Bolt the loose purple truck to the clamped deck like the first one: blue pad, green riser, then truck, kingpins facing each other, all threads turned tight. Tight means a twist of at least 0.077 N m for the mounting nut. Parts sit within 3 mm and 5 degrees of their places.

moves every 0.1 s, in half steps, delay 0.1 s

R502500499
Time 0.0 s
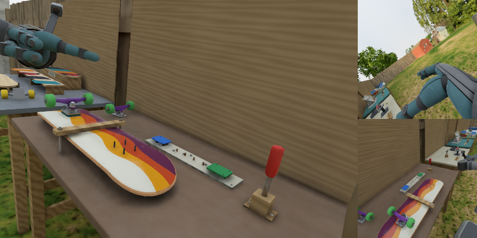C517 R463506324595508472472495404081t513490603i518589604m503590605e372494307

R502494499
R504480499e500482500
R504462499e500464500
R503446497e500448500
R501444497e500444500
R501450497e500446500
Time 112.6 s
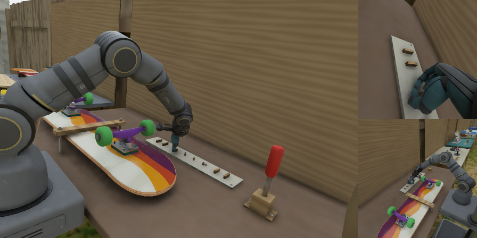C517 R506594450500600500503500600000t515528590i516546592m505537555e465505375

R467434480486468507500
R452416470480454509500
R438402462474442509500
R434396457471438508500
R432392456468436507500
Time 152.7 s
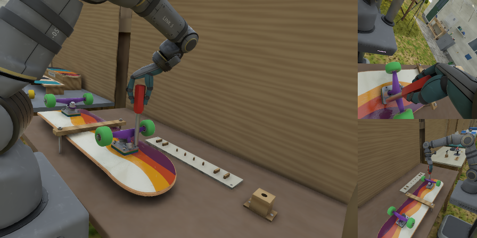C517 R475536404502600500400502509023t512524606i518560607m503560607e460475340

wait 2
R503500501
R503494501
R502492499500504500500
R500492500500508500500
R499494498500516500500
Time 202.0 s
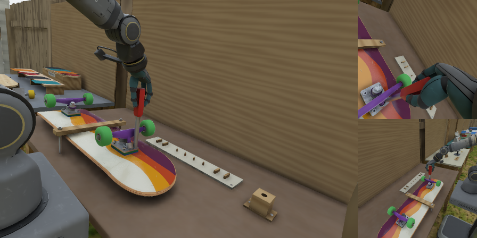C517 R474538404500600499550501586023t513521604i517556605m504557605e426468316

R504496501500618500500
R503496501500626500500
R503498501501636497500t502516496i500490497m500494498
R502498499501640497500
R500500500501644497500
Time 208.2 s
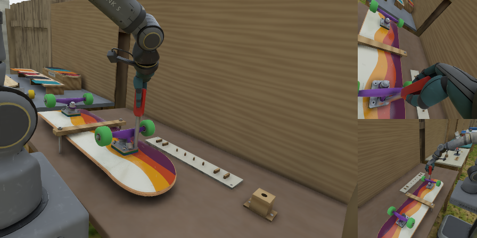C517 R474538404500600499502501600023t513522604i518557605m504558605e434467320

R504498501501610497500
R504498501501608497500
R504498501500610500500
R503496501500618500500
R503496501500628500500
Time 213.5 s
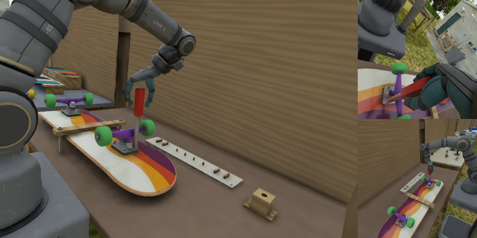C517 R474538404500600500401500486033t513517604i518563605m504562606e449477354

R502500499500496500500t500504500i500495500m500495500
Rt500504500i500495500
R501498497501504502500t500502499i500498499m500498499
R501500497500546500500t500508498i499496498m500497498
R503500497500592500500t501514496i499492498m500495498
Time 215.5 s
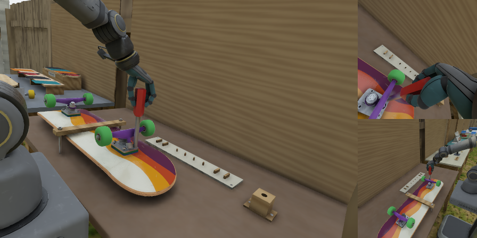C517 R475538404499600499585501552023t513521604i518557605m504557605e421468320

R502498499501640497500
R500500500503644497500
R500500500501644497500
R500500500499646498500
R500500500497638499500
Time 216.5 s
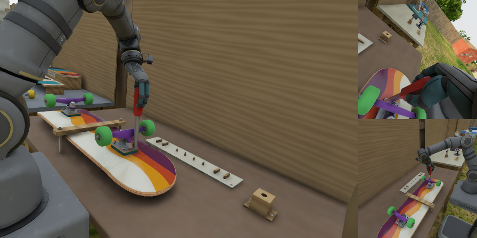C517 R474538404500600500551500414023t513521604i518557605m504557605e455476349

Rt501511497i500493498m500496499
R502498499500496500500t500504500i500498500m500499500
R501500497500484500500t500499500i500501500m500501500
R501500497500466500500t500499500i500501500m500501500
R501500497501428502500t500498500i500502500m500502500
R503500497501390502500t500498500i500502500m500502500
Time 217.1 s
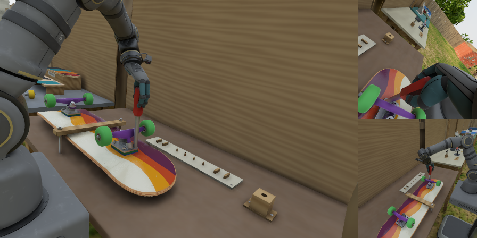C517 R474538404500600500558500419026t513520604i518558605m504558605e454475348

R504494499500362500500t500495500i500505500m500506500
R504490499499352498500t500495500i500505500
R504492501499350498500
R503496501499352498500
R503498503502358499500
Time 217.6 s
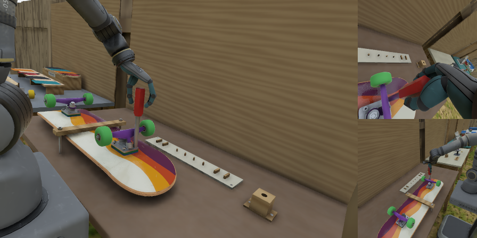C517 R474538404499600499600501498037t513514604i518564605m504564606e429467330

R503500503504366499500
R505500502504376499500
R503500503502382499500
R503498503502386499500
R503498501500384500500
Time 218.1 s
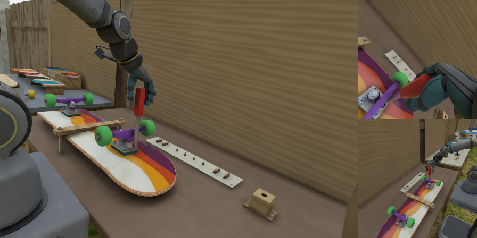C517 R474538404500600500558500581038t513514604i518564605m504565606e424468317

R503498501502378499500
R502498499502368499500
R504500499502358499500
R504500499502352499500
R504502499503350501500
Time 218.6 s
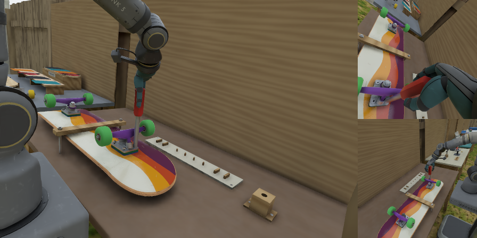C517 R474538404500600499471501596038t513514604i518564605m504565606e436467324

R504502499501350502500
R501502497501348502500
R499500498501356502500
R499500498499398503500
hold
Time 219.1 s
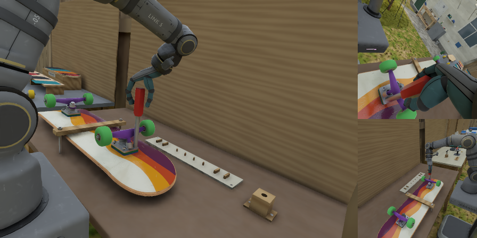C517 R474538404501600501401501517038t513514604i518564605m504565606e447474348

hold
R502500499500496500500
hold
hold
hold
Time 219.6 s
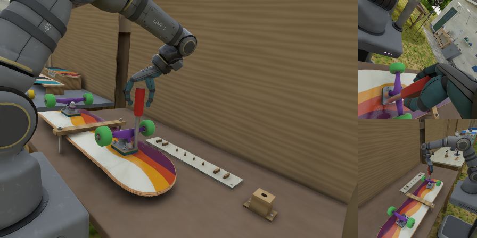C517 R474538404500600500400500493038t513514604i518564605m504565606e449476353

R501498497500492500500t500505500i500495500m500494500
R499498498500484500500
R499498498500478500500t500505500i500495500m500494500
R500500500500480500500t500504500i500495500m500495500
R502500499500494500500t500504500i500496500
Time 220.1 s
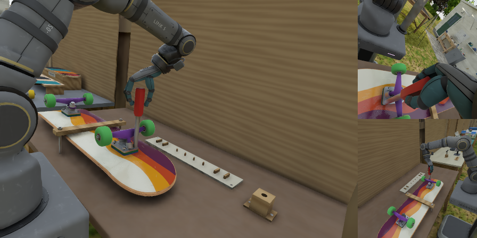C517 R474538404500600500401500484028t513519604i518559605m504559606e449477353

R502500499500518500500t500499500i500499500m500499499
R502500499500564500500t501510497i499494498m500496498
R501500497500608500500t502521493i499488496m500493497
R501500497502636499500t503529490i499483494m500490497
R501498497502648499500t503527490
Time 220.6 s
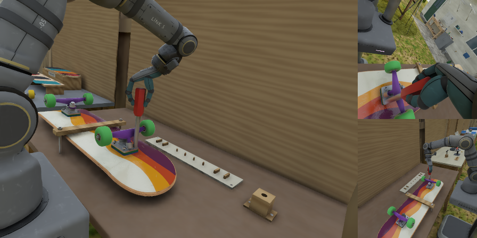C517 R474538404500600500402501522022t513521604i517556605m504557605e448474349

R502498499502650499500i500482494m500489496
R503498501501650502500t502526490i500483494
R503498501501648502500t502523492i499485495m500490497
R501498502500644500500t502521493i498487496m501492497
R503498501502634499500t502517495i499489497m501493498
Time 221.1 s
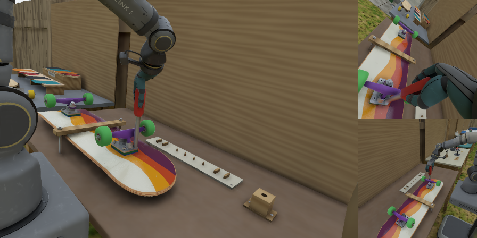C517 R474538404500600499475501597022t513521604i518556605m503556605e437467326

R503498501501624497500t501515496i500491498
R503500501501614497500t501513496m500494498
R504500501501612497500t501512497i500492498
R504498501502614499500t501511497i499493498m500495498
R504496501502620499500t501514496i499492497m500494498
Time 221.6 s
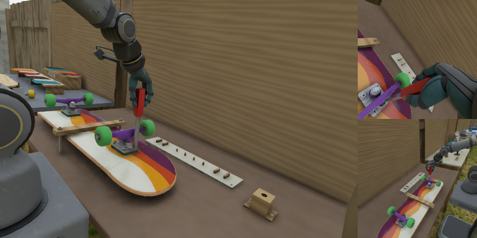C517 R474538404500600499559501581023t513520604i518556605m504557605e425468316

R503496501500630500500t501517495i499491497
R503496503501640497500t502521494i500488497m500492498
R501498502501648497500t503524492i500486496m500491497
R499498503503642497500t503524492
R500498500503602497500t503522493i499487496
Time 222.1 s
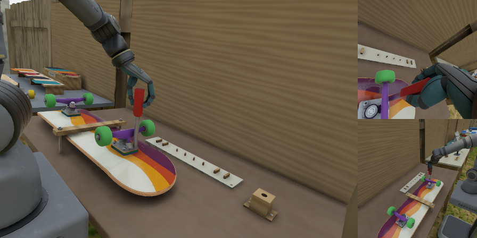C517 R474538404499600499600501495022t512521604i518555605m503557606e427467329

R502500499501554497500t503520494i499489496m500492497
Rt505517495i499492497m501493497
Rt506514497i499494498m501494498
Rt506512497i499495498m501495498
Rt506511497
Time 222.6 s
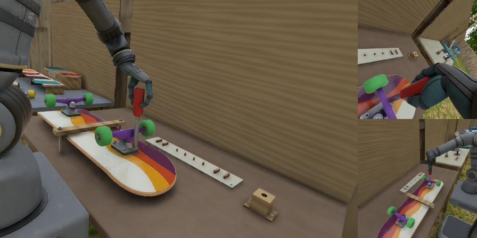C517 R474538404500600500593500462022t510521604i518555605m504557605e443469336

Rt503506499i499497499m500497499
Rt499500500i500499500m499500500
Rt499499500i500501500m500501500
Rt499499500m500502500
R502496499500474500500t500498500i500502500m500503500
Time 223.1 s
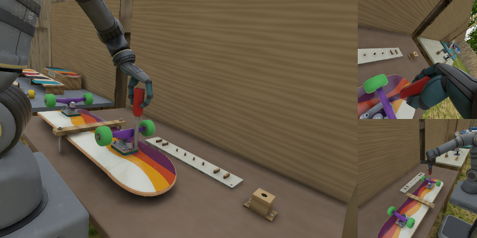C517 R474538404500600500593500462025t509519604i518557605m503558605e443469336

R504492501501430502500t500497500i500503500m500503500
R504492501499390503500t501494500i500507500m500507500e364490433
R504494499500370500500t502495500e369502427
R503498501501366497500t503497500
R504500501504370499500m500501500
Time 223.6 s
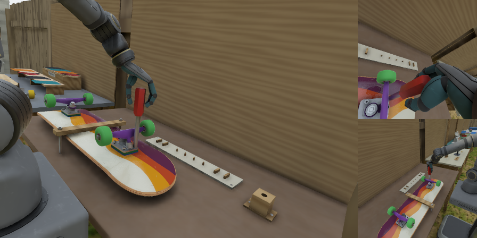C517 R474538404499600499597501522038t511514604i518564605m503565605e425468328

R504502501504378499500
R503502501502386499500
R503500501501390497500
R503498501499392498500i499501501
R504498501500390500500
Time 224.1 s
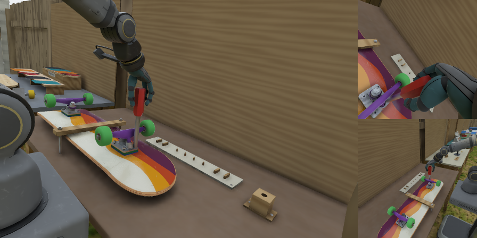C517 R474538404500600500546500589039t512513604i518564605m503565605e425468316

R504498501500382500500
R504500501502374499500
R502500499502364499500
R502500499503360501500
R502502499503358501500
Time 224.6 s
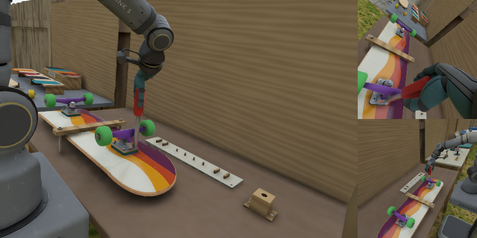C517 R474538404501600499459501591039t512513604i517565606m503565605e436467325

R504502499503358501500
R501502497501358502500
R501500497501382502500
R500500500499426503500
hold
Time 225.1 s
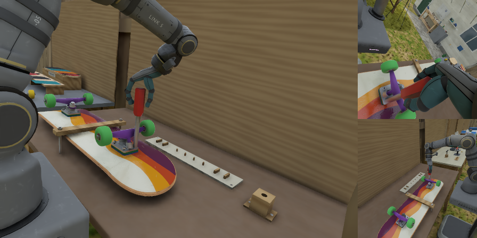C517 R474538404500600501401500516039t512513604i517565606m503565605e446473348

hold
hold
hold
Rt500505501i500494500m500494500
R501500497500502500500t500511501m500489500
Rt500510500i500493499m500494499
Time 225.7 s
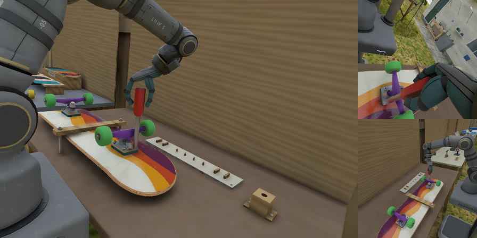C517 R474538404500600500400500509034t512516605i517562606m503562606e448475351

Rt500506500i500493500m500495500
R502500499500502500500t500505498i500495499m500497499
R502498499t502517495i500489497m500493498
R502496499500502500500t503527490i500484494m501490496
R502494499500506500500t503528489i499484494
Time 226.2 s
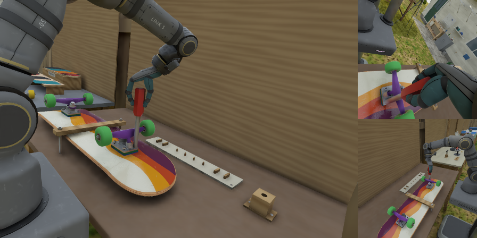C517 R474538404500600500401500510023t513521605i518556605m503557605e448475350

R502494499500524500500t503528489i499483494m500489496
R502496499500546500500
R502496499500560500500t503526490
R501498497500568500500t504524491i499485495m501490496
R502498499500568500500t505522492i499488496
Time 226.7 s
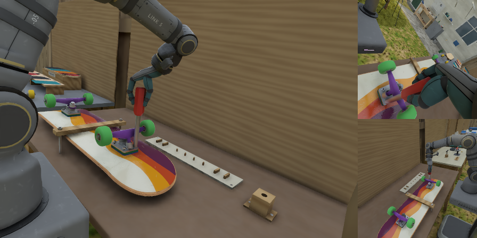C517 R474538404500600500406500535022t510522604i518555605m503557606e446473346

R502496499500570500500t506520494i500490497m500492497
R502496499500568500500t507519494i500491497m500491497
R502496499500566500500t508518495
R501498497500546500500
hold
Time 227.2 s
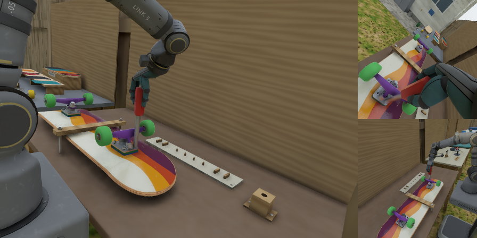C517 R474538404500600500434500575022t509522604i519555605m504557605e441469335

Rt508519494m500493497
hold
R502496499500502500500t510520494i498489497m500493497
Rt510522493i498488496m500492497
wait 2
R502500499t506511498i499493499m500496499
R502502499499500498500t500499500i500499500m501500500
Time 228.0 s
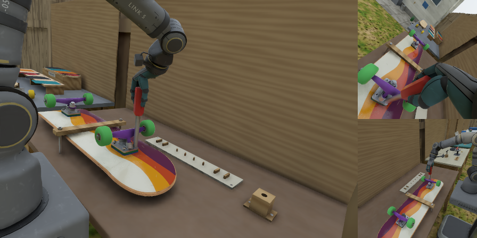C517 R474538404500600500439500579021t509522604i518556605m503556605e440468333

R502502499499498498500i500501500m500501500
R500502500500490500500t500499500i500502500m500502500
R500502500500452500500t501499500i500502500m500503500
R502502499500416500500t501498500i500503500m500503500
R503500501500422500500t502493500i500507500m500506500
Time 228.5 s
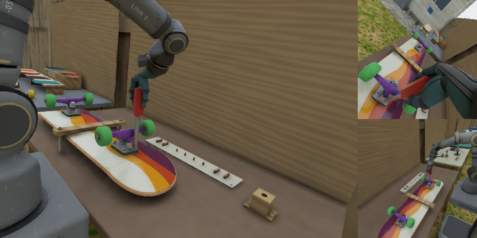C517 R474538404500600500428500569026t509520604i519558605m503559605e441468335

R503500501t503494500
Ri499504500m500504500
hold
Rt501500500
R502500499500500500500t501500500
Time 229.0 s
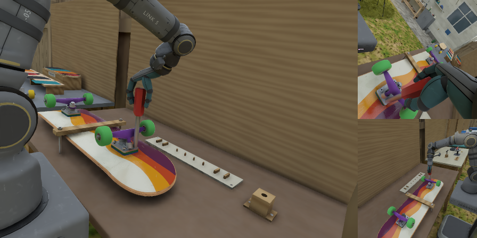C517 R474538404500600500412500547038t512514604i518565605m503565605e444471343

hold
hold
Rt501507501i501497501m500497501
hold
Rt501508500i501497501m500497501
Rt501509500i500496501m500496501
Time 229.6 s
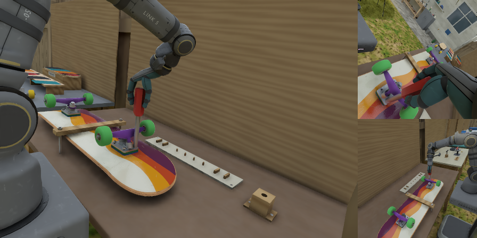C517 R474538404500600500412500547031t513519605i518562606m503563606e444471343

Rt501508499i500496500m500496500
Rt501508499i500494499m500495500
Rt501511498i499493499m500495500
hold
Rt500511498
Rt499512498
hold
Rt499511498
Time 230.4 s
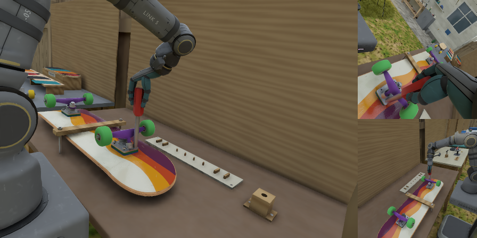C517 R474538404500600500412500547023t513524606i518560607m503560608e444471342

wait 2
R500488500
R500474500
R500450500
R500434500500498500500
R492422501500486500500
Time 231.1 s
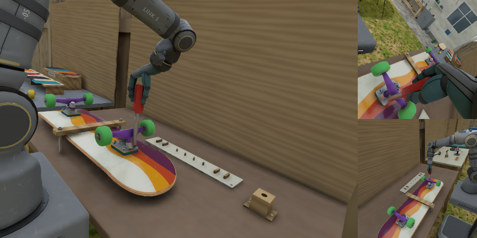C517 R474534404500600500412500547023t512524606i518560607m503561608e444471342

R479424501500472500500
R463446502501452502500
R451470504501438502500
R444488505501428502500
R443496505501428502500
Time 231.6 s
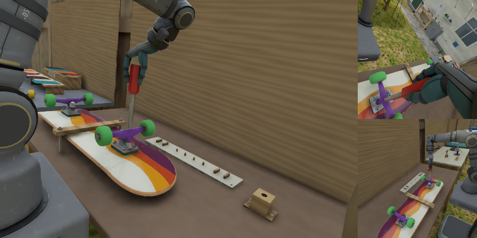C517 R469521404500600500403500525023t512524606i518560607m503561608e443471342

R448496503501436502500
R459498504501450502500
R477498502501468502500
hold
hold
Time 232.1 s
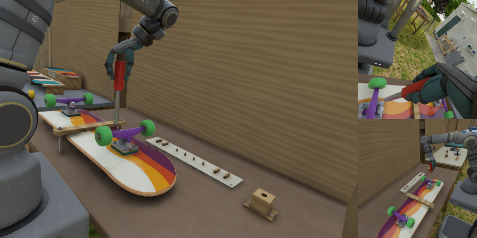C517 R458521405499600501402499482023t512524606i518560607m503561608e443472347

hold
R501518497504504499500
R501538496508506497500
R501558496508504497500
R501564497506502498500
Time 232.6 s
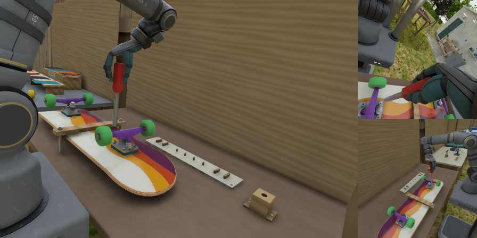C517 R458524405499600502402500481023t512524606i518560607m503561608e443472346

R502558499
R502544499
R501524497
hold
R502502499
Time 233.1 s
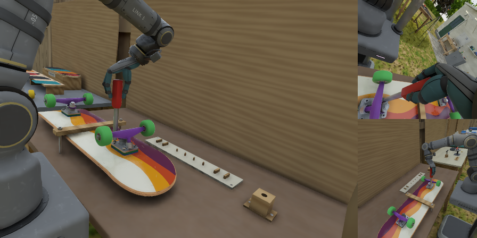C517 R458535405500600505402501482023t512524606i518560607m503561608e443472346

hold
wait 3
R502500499
R502502499
R502504499
R502504499
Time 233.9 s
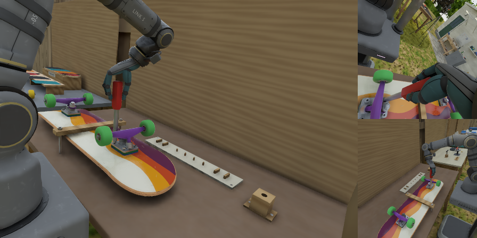C517 R458535405500600505402501482023t512524606i518560607m503561608e443472346

R502504499
R502504499
hold
R502502499
R502502499
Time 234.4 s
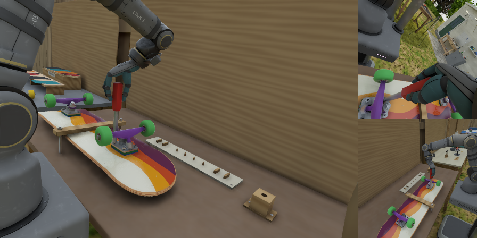C517 R458536405500600505402501482023t512524606i518560607m503561608e443472346

hold
hold
hold
R500500500498500501500t499502499i500495499m500496499
R499502503496498501500t500501500i500498500m500499500
R499504503496498499500t501500500i500501500m500501500
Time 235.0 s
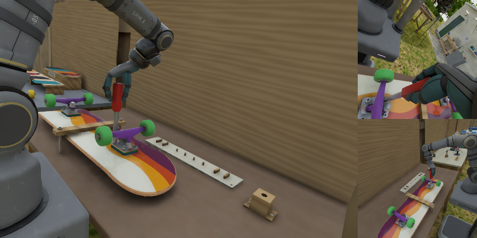C517 R458537405500600505402501482024t512524606i518560607m503561608e443472347

R499504503496498499500t501500500i500502500m500502500
R498504501496498499500t500499500i500503500m500503500e494504513
R498502501494500500500t500498500i500503500m500503500
R501502502496510501500t500497500i500503500m500503500
R501502502498528501500t500497499i500498499m500498499
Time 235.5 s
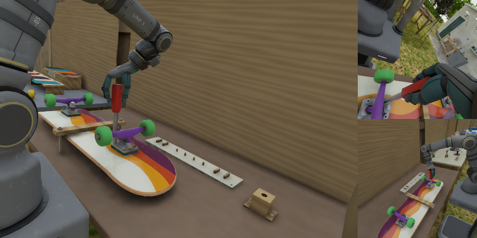C517 R458538406500600501402501481029t513521606i518563607m503563608e442473349

R502502499500568500500t500500499i500495499m501494498
R503500497500608500500t500502499i500494499m501493498
R503498497500636500500i500495499
R501498497500646500500t500502499m500497499
R501496502500650500500t500502499
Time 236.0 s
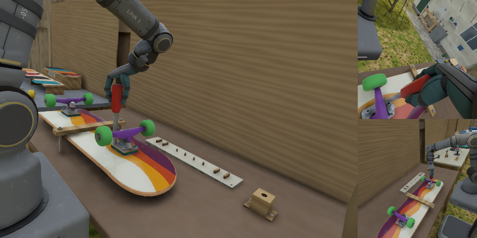C517 R458538406501600500406501534025t512520605i518559606m503558606e440469339

R501496502500650500500t500503499i499497500
R503496503502646499500t501504499i499497499
R503498501502642499500t501508498i499494498m500497499
R504500501504634499500t502513497i500492498m500495499
R504500501504630499500t502515496i500490497m500495498
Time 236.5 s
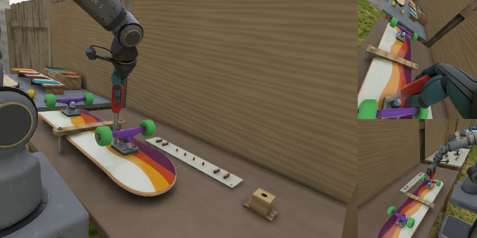C517 R458538406500600498486502599023t512521605i518557605m503557606e431468314

R504502501504626499500t502516496i500489497
R503502501502628499500t501514496i499490497
R500502500502634499500e402520559
R498502501500642500500t502513497i499491498
R498504501500648500500e458514599
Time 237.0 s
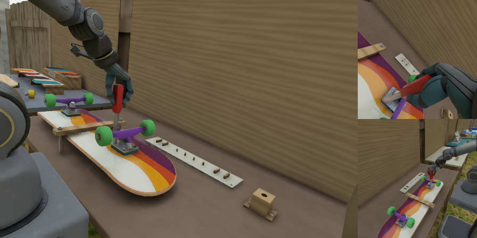C517 R458539405500600499572501569021t512522604i518557605m503555605e412471316

R499504503502652499500
R501502502502652499500t501512497m501497499e481528627
R501500502502652499500i500492498
R503498501500650500500t501511497
R503496501501644502500t501510498m500497499
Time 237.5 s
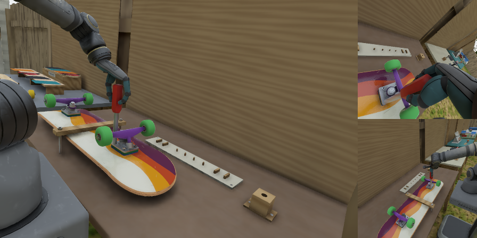C517 R457539406500600500594500467022t512522604i518557606m503556605e404476340

R504496501501606502500
R504498499501558502500i499493498
Rt502509498m500498499
hold
hold
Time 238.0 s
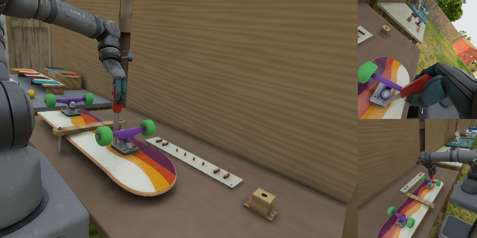C517 R458538406500600500552500414022t512522605i518557605m503556605e403486359

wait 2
Rt501510497
R502496499i499492498
Rm500497499
Rt502513497i499490497m500496499
Rt502515496i499489497
Rt502516496i499488497m501496499
